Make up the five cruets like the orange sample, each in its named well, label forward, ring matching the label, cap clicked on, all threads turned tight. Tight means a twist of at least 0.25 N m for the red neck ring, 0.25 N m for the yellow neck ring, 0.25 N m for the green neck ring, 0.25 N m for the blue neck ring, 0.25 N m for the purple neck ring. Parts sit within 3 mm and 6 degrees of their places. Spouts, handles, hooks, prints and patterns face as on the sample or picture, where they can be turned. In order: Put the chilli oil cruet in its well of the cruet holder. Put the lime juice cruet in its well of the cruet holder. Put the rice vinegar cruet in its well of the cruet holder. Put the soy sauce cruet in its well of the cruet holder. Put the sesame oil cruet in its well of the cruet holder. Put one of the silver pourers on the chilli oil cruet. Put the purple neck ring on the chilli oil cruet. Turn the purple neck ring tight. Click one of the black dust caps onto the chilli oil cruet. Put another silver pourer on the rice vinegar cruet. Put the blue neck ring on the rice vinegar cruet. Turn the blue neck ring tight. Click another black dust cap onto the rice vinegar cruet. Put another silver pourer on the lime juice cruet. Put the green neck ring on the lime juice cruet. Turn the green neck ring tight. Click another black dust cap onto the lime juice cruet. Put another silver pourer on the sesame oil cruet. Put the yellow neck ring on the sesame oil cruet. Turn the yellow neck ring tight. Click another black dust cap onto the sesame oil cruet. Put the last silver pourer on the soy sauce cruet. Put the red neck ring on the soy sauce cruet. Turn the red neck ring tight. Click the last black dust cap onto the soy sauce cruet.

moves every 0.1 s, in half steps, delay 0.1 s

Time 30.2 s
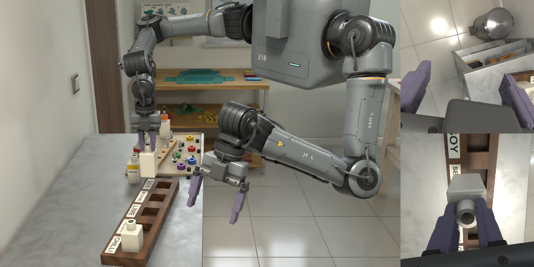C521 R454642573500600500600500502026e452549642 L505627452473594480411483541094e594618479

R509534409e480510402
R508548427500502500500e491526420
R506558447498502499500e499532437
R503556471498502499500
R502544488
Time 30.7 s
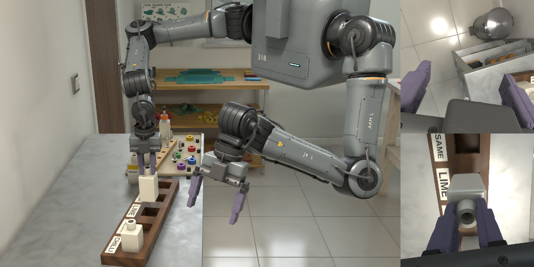C521 R456653551501600500600499499026e448552617 L505627452473594480411483541094e594618479

R501524496
R500508500
hold
hold
R499504502
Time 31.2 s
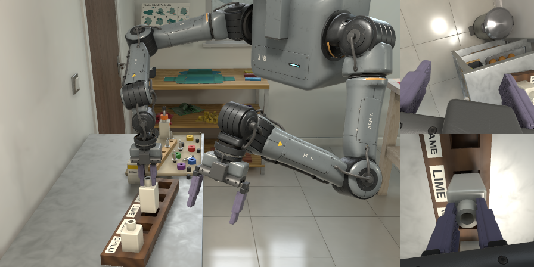C521 R456659550501600499600499498026e448556615 L505627453473594480411483541094e593618479

R499510502
R499518502
R500524500
R502528501
R500528500
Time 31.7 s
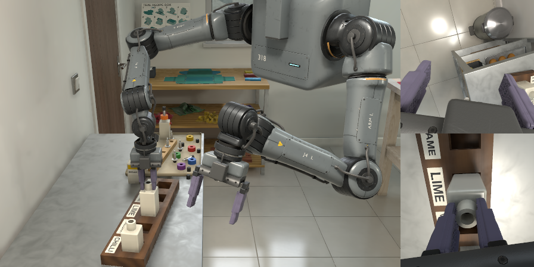C521 R456664550501600499600499498026e449558614 L505627453473594480411483541094e593618479

R500524500
R500520500
R498510499
R500502500
hold
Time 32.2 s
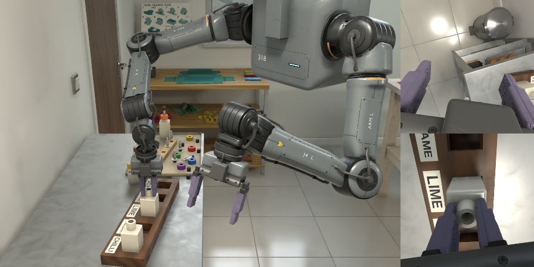C521 R456669550501600499600499498026e449562613 L505627453473594480411483541094e593618479

hold
R500500500502500501515
hold
hold
hold
hold
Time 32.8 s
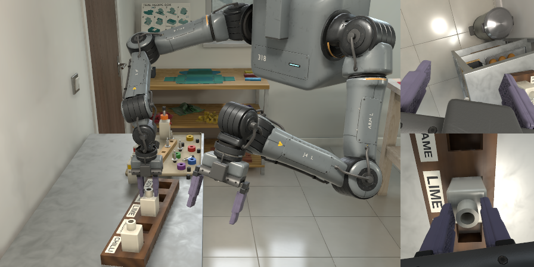C521 R456670550500600500600500498040e449562612 L505627453473594480411483541094e594618479

hold
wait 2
R498484508500496500500
R496472520500490500500
R492474548500480500500
R490484572500470500500e500472569
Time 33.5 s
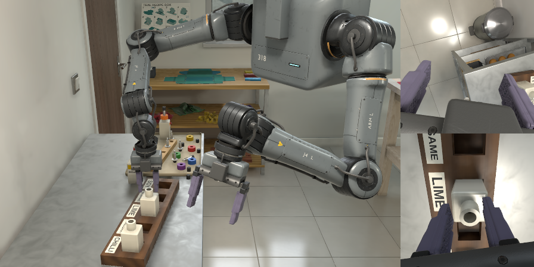C521 R455666553500600500600500504041e449560615 L505627452473594480411483541094e593618479

R489492584500466500500e504472576
R487496582500466500504
R490498579500464500500
R488496578500464500500
R489498576501464498500
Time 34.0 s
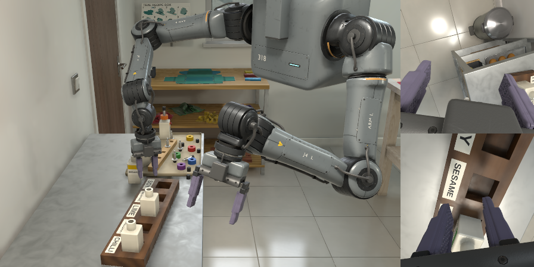C521 R452664576500600500593500537041e451553635 L505627452473594480411483541094e594618479

R488498572500464500500
R488498572500464500500
R488498572500464500500
R489498570500464500500e527482554
R491498569500464500500e527482548
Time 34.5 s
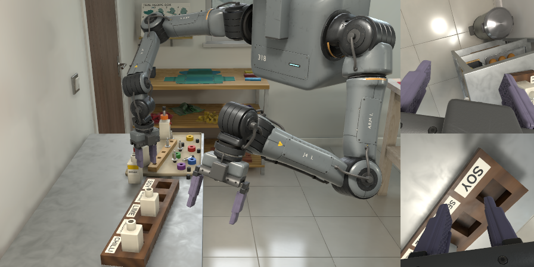C521 R449663596500600500575500566045e457550653 L505627453473594480411483541094e593618479

R490498566500464500500
R489498568500464500500
R489498568500464500500
R489498568502462501500
R489498568500462500500
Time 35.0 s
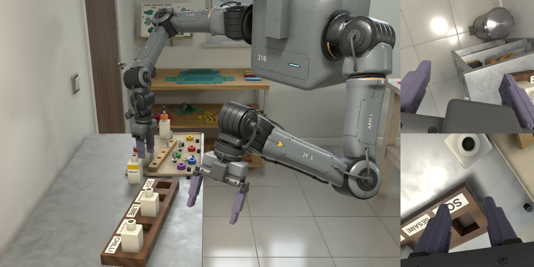C521 R446662615500600500547500588045e466546667 L505627453473594480411483541094e593618479

R489498568500464500500
R489498568500464500500
R489498568500464500500
R489498568500464500500
R489498570500464500500
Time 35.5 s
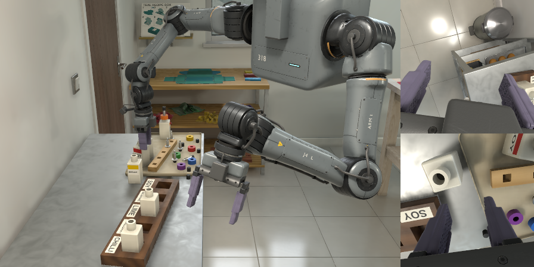C521 R443662634501600500514500599045e477545678 L505627453473594480411483541094e593618479

R491498570500464500500
R490498572502464501500
R488498574502462501500
R487496576500462500500
R488496578500464500500
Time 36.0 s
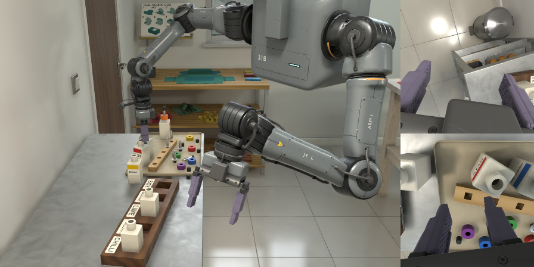C521 R440661654500600501478499598045e486544684 L505627452473594480411483541094e593618479

R489498582500464500500
R489502584500464500500e520498508
R487504582500466500500e513502506
R488510565500474500500
R492514546500484500500
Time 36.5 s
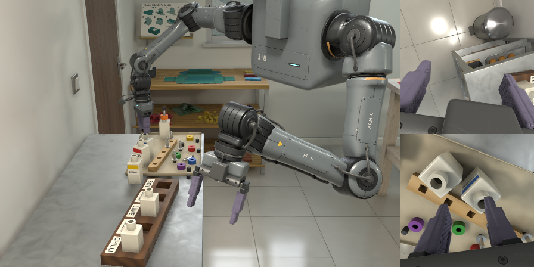C521 R436661677500600500448500585045e491543688 L505627453473594480411483541094e594618479

R497510522
R500504506
hold
hold
R501512498
R501526498
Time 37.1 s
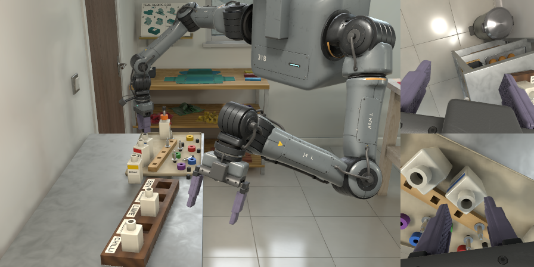C521 R435663681500600500444500583045e490543687 L505627453473594480411483541094e594618479

R501530498
R501530498
R500528500
R500522500
R500512500
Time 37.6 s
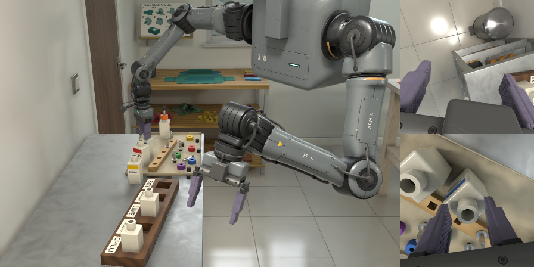C521 R436671681500600500444500583045e484544684 L505627453473594480411483541094e594618479

hold
hold
R500500500500498500460
R500500500500498500460
R500500500500500500460
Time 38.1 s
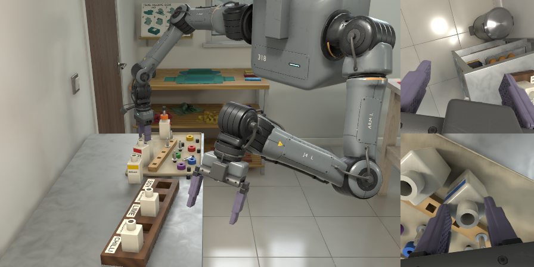C521 R436673681500600500443500582045e483545683 L505627453473594480411483541094e594618479

hold
R500500500500500500470
hold
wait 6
R500482500500502500500
R500460500500504500500e526484518
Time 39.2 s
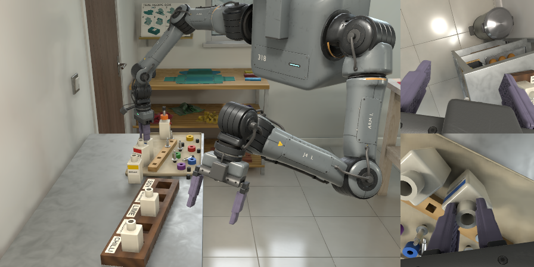C521 R436672681500600500444500583025e483545683 L505627452473594480411483541094e594618479

R500436500500508500500e538478524
R500416500500512500500e547474529
R498402499500514500500e552480527
R499402497500516500500
R500416485500516500500
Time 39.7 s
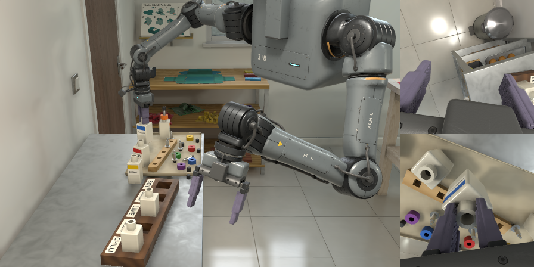C521 R436651681500600501452499588025e495540690 L505627453473594480411483541094e594618479

R504436468500516500500
R506458435500516500500
R508476406498518499500
R510488394498520499500
R510494394500522500500
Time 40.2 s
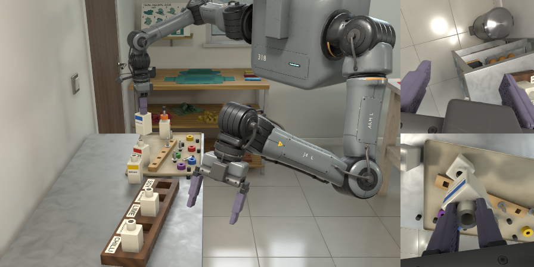C521 R437637664500600500468499595025e499538692 L505627452473594480411483541094e594618479

R512496395500522500500
R512498393498522499500
R510498392499522497500
R510498394501522498500
R510496394500522500500
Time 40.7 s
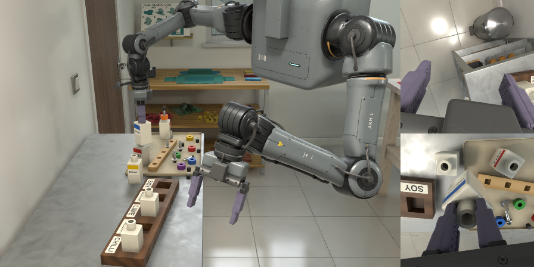C521 R441637634500600501488500599025e487540685 L505627453473594480411483541094e594618479

R512496395500522500500
R512496395500524500500
R510498394500524500500e434512438
R510498394498522499500e436506430
R510496394498522499500e438506422
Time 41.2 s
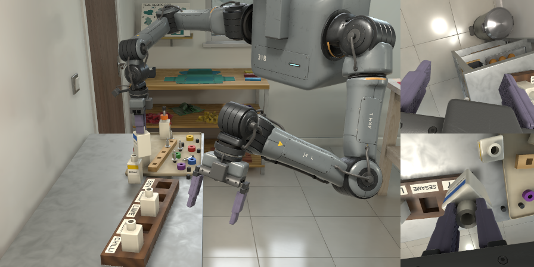C521 R444636605500600501510499599025e469544671 L505627453473594480411483541094e594618479

R512496395500524500500e442506417
R512496393500524500500e444492409
R512496393500522500500e448480398
R510496394500522500500e453470393
R509498396500522500500e464480395
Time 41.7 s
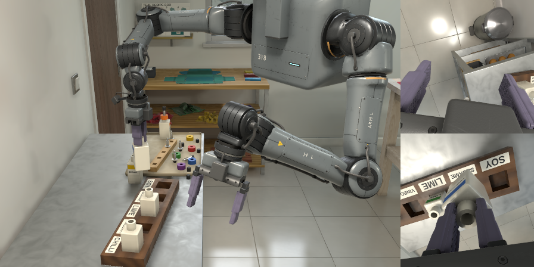C521 R447635575501600501532499595025e453543646 L505626452473594480411483541094e594618479

R509496396500522500500e471490397
R512496393498520499500e483484392 Le500498500
R512500393497520501500e491486393
R511508397499520502500 Le501500498
R510518400500520500500
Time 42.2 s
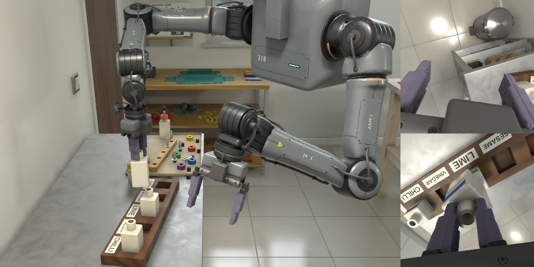C521 R450635545500600500550500586025e447538615 L505627453473594480411483541094e593618478

R508536413500518500500
R508554433500514500500
R506570462498514499500
R501580484498514499500
R499570496499510502500e509552484
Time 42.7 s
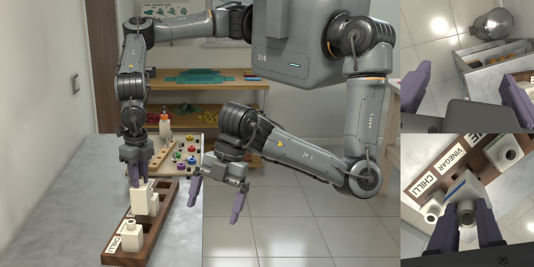C521 R453650527501600500563499577025e449546593 L505627452473594480411483541094e594618479

R500550500499506502500
R499526502
hold
hold
hold
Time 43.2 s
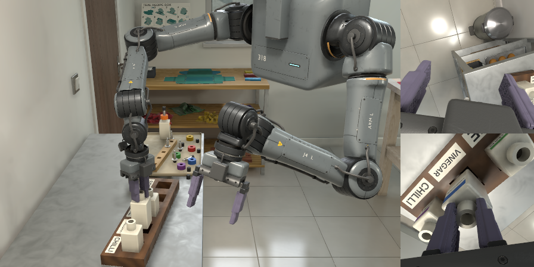C521 R453659527500600500566500575025e451555591 L505627453473594480411483541094e594618478

R500504500
R500512500
R500520500
R501526498
R501528498
R500526500
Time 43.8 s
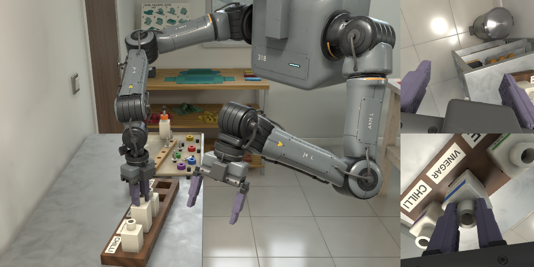C521 R452663527500600500566500575025e452557590 L505627453473594480411483541094e594618478

R500524500
R500520500
R500512500
hold
hold
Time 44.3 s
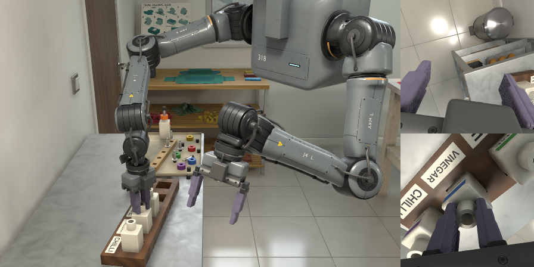C521 R453670527500600500566500575025e453561589 L505627453473594480411483541094e594618478

hold
R500500500500500500515
hold
hold
hold
hold
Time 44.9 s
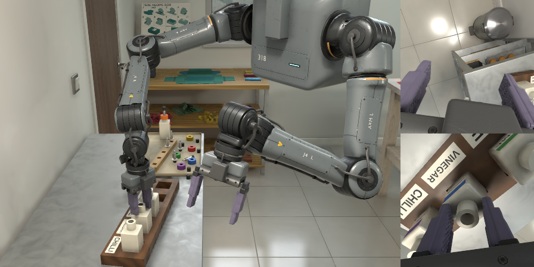C521 R453670526500600500566500575040e453561589 L505627453473594480411483541094e594618478

hold
R500478500500498500500
R499456504500494500500
R488450524502490501500
R481456547502486501504
R475472574501482498500
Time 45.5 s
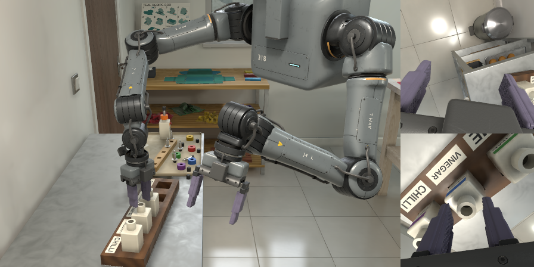C521 R452662529500600500563500578040e451556592 L505627452473594480411483541094e594618479

R468486591501480498500e484470585
R463496599500478500500e489472589
R465500600500476500500
R465504600500476500500
R465504598500476500500
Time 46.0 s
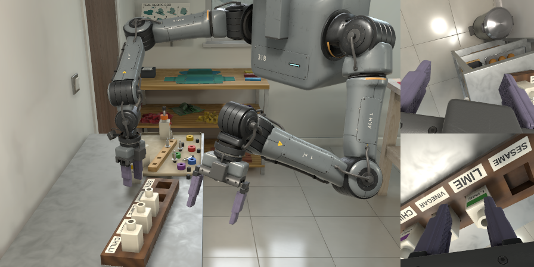C521 R443658553500600500546500589044e447549615 L505627452473594480411483541094e594618479

R467502599500474500500
R471502602500474500500
R475502601500474500500e519482579
R481502603500472500500
R483502602500472500500e531498581
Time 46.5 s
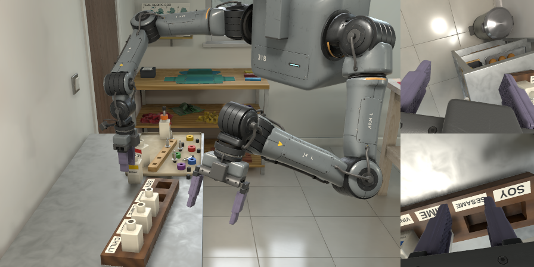C521 R434659581500600500523500597044e451546638 L505627453473594480411483541094e594618479

R486502605502474501500e538506581
R488502605502474501500e540500575
R492502606500474500500e541494569
R497502604500474500500e548498569
R503504606500474500500e554502569
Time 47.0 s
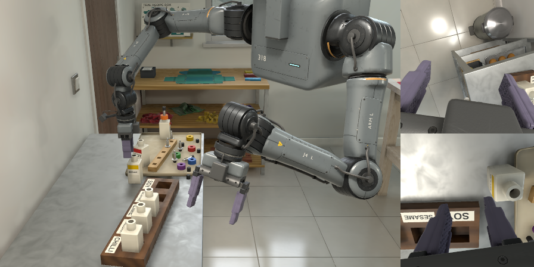C521 R430659610500600500497500600044e461545660 L505627453473594480411483541094e594618479

R505504606500474500500
R505500604500476500500
R508502603500476500500
R508504603500478500500
R508504603502480501500
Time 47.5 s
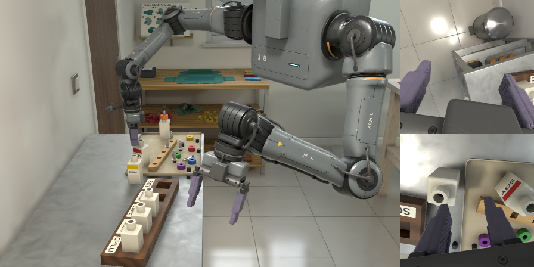C521 R432660640500600500473500596044e476544677 L505627453473594480411483541094e594618479

R508506595500480500500
R505514571500486500500
R503518545500492500500
R502512521
hold
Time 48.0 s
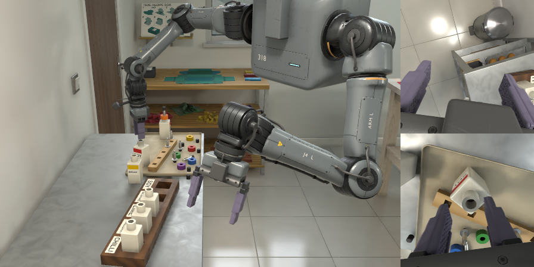C521 R433663662500600500459500591044e484544684 L505627453473594480411483541094e594618479

hold
hold
hold
R499512497
R499526496
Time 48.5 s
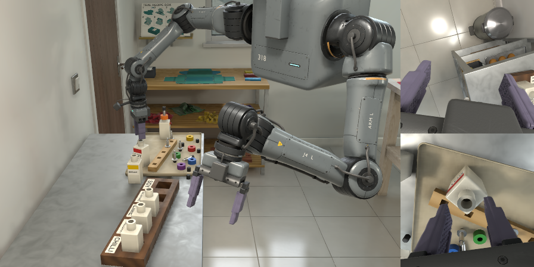C521 R433664663500600500459500591044e485544684 L505627453473594480411483541094e594618479

R501530498
R502530501
R499526502
R500522500
R500512500
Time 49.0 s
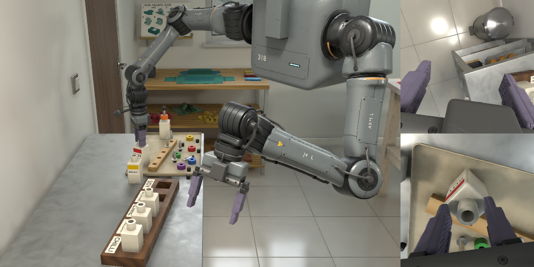C521 R433671663500600500459500591044e480545680 L505627453473594480411483541094e594618479

R500504500
hold
R502500501500500500460
R501500498500500500460
R500500500500500500460
hold
R500500500500500500467
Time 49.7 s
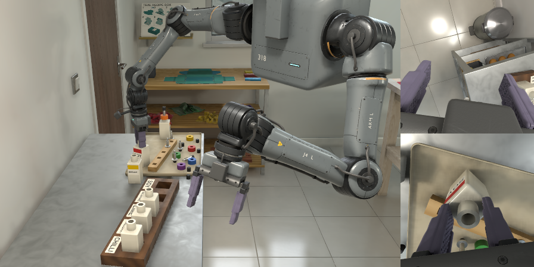C521 R433673662500600500459500591033e479546679 L505627452473594480411483541094e594618479

hold
R500500500
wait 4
R500482500502502501500
R501460498502506501500
R499436496500514500500
